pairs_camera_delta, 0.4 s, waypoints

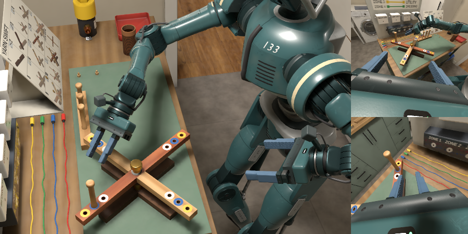R -210 104 1415, -45 89 -8, -83 -38 41, 32. L 193 95 1196, -84 2 54, 45 -52 72, 110. Base. Camera 1221, 0 -73 -69

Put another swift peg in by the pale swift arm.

R: position x=-32 y=-99 z=+108 rotation rx=+0.1 ry=+0.0 rz=-0.1 | L: position x=+0 y=+0 z=+0 rotation rx=+0.0 ry=+0.0 rz=+0.0 | base forward=+0 left=+0 turn_left=+0.0
